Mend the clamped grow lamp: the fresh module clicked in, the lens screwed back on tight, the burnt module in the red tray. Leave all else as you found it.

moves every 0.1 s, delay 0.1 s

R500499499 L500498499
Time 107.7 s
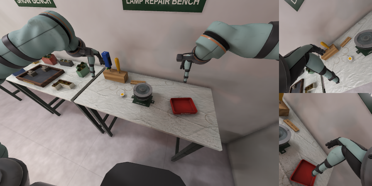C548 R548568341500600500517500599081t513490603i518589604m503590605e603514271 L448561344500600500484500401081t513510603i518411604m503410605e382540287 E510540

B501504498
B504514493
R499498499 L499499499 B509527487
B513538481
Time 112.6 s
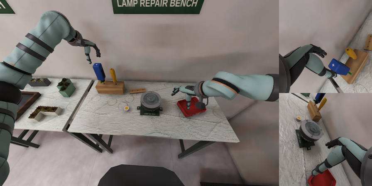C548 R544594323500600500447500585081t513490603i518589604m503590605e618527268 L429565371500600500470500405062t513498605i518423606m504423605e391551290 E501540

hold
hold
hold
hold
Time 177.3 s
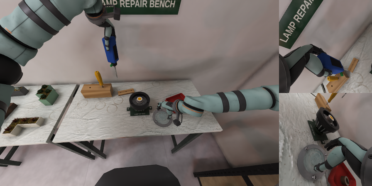C548 R533619319500600500439500579064t513501605i518577605m503578606e612542284 L467542358498600498493498400036t504487604i518441605m504437605e413530294 E496540

hold
R500507499
R500515499t500504500i500497500m500499499
R500517499t500501500i500499500m500499500
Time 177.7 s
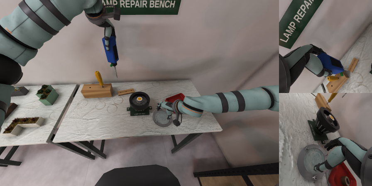C548 R533621319500600500439500579064t513501605i518577605m503578606e612543285 L467542358498600498493498400036t504487604i518441605m504437605e413530295 E496540

R500515499t500504500i500497500m500498500
R500509498t500499500i500501500m501500500
hold
R499498499m500501500
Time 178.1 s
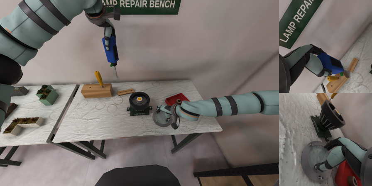C548 R533628319500600500439500579059t513504605i517575605m503576605e611548285 L467542358498600498493498400036t504487604i518441605m504437605e413530294 E496540

Rt500502500i500497500m500497500
Rt500504500i500495500m500495500
Rm500495500
Rt500504500i500495500m500495500
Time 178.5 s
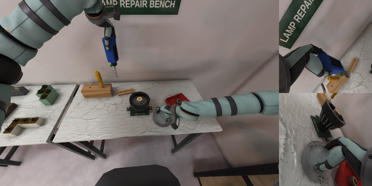C548 R533628319500600500439500579056t513505605i517573605m504573605e611548286 L467542358498600498494498400036t504487604i518441605m504437605e413530295 E496540

Rt500504500i500495500m500495500
Rt500499500i500495500m500495500
Rt500501500i500499500m499500500 Lt506467491i499520493m500511497
Rt500507500i500497500m500499500
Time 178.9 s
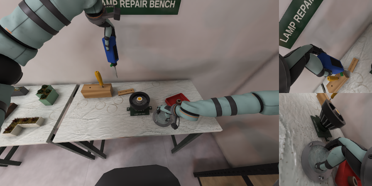C548 R533628319500600500439500579051t513505605i517569605m504569605e611548286 L467542358498600498493498400036t504487604i518441605m504437605e413530295 E496540

Rt500513499i500495499m500499499
Rt500514499i500494499m500497499
Rt501514499i500492499m500495499
Ri500491499m500493499 Lt509468492m500512497
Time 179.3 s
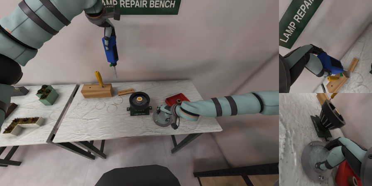C548 R533628319500600500439500579049t513508604i518569605m503570605e611548286 L467542358498600498493498400036t502487603i519442605m505436605e413530295 E496540

hold
hold
R500493499t501511499i499493499m500495499
R500488499i499493500m500495500
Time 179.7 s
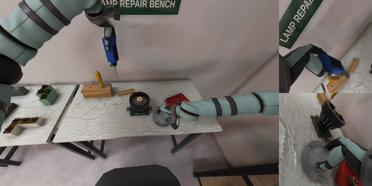C548 R533627319500600500439500579048t513508605i518568605m503569605e611548286 L467542358498600498493498400036t503487603i519442605m505436605e413530294 E496540

R499482498t500510500i499494500m500496500 Lt509467491
R499476498i500494500
R500465499t500509499
R499455499t500509499
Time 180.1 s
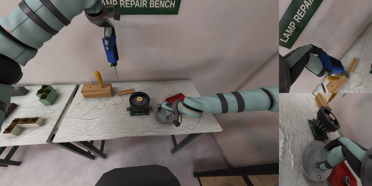C548 R533619319500600500439500580049t513507605i518568605m503569605e612543284 L467542358498600498493498400036t504487604i519441605m505437605e413530294 E496540

R499450499i500495499e501467491 Le502501501
R496450500i500495500
R483460505
R470474512
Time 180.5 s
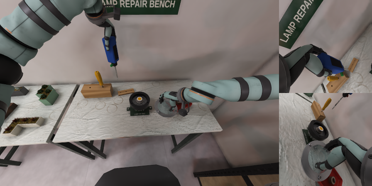C548 R530597321500600500439500580049t513507604i518569605m503569606e611528282 L467542358498600498493498400036t504487604i519441605m505437605e413530295 E496540

R460487517
R454495519
R452497520
R453499519
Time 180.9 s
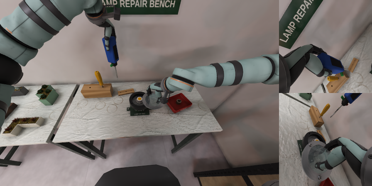C548 R511593329500600499439501579049t513507604i518569606m503569606e595528296 L467543358498600498494498400036t504487604i519441605m505437605e413530294 E496540

R461502515
R472506510
R485510505
R495512501
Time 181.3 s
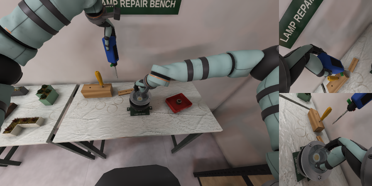C548 R498597334500600499439501579049t513507604i518569606m503569606e583531303 L467542358498600498494498400036t504487604i519441605m505437605e413530294 E496540

R500507499
R501502499 Lt510467491m499512496
hold
hold
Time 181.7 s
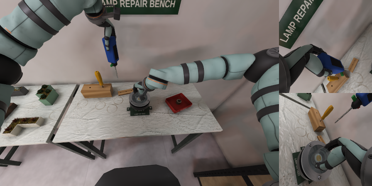C548 R498599335500600500439500579049t513507604i518569606m503569606e583533303 L467542358498600498493498400036t506488604i519441605m504437605e413530294 E496540

R500499498502499500500
Rt499508500m501496499
R501499499501499500500 Lt506466490
hold
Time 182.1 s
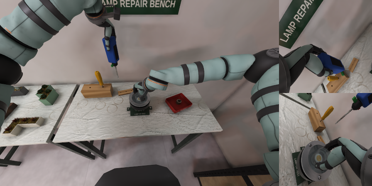C548 R498599335500600502438499579049t513507604i518568606m503569605e583533303 L467542358498600498493498400036t506488604i519441605m504437605e413530294 E496540

hold
hold
R500498499500501500500
R500498499500502500500
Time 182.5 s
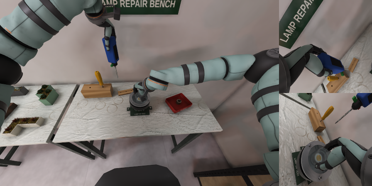C548 R498599335500600502438499579049t512507605i518568606m504569605e583533303 L467542358498600498493498400036t505488604i519441605m504437605e413530294 E496540

hold
hold
hold
R499498499499501500500t501508500i499496500m500497500
hold
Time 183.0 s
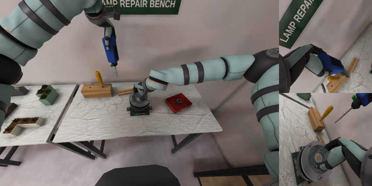C548 R498599335500600501440499580049t512507605i518568606m504569605e583533303 L467542358498600498493498400036t505488604i519441605m504437605e413530294 E496540

R500499498t501507500i499497500
Rm500497499
hold
R500499499t500506500
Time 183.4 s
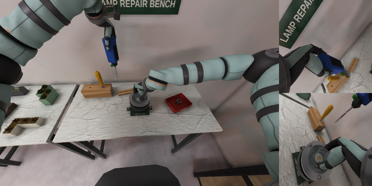C548 R498600335500600500440500580050t513507605i517569606m503569605e583533304 L467542358498600498493498400036t505488604i519441605m504437605e413530294 E496540

R500500499
hold
R500500498 Lt506467491
hold
